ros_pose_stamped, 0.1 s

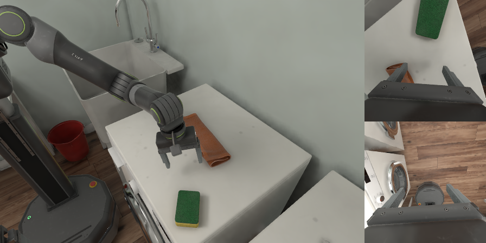R 600 27 139, 0 0 -100, 0 -100 0, 110. L 551 498 74, 12 11 -99, -52 -84 -16, 92. Camera 917 279 627, -63 39 -67, 56 83 -5
right_pose: {position: {x: 0.6002, y: 0.0270, z: 0.1389}, orientation: {x: 1.000, y: 0.000, z: -0.001, w: 0.001}}
right_gripper: {position: 0.1100}
left_pose: {position: {x: 0.5515, y: 0.4983, z: 0.0740}, orientation: {x: -0.959, y: 0.272, z: -0.043, w: 0.070}}
left_gripper: {position: 0.0919}

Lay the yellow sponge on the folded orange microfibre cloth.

right_pose: {position: {x: 0.6000, y: 0.0271, z: 0.1389}, orientation: {x: 1.000, y: 0.000, z: -0.001, w: 0.001}}
left_pose: {position: {x: 0.5936, y: 0.4738, z: 0.0755}, orientation: {x: -0.951, y: 0.307, z: -0.021, w: 0.036}}
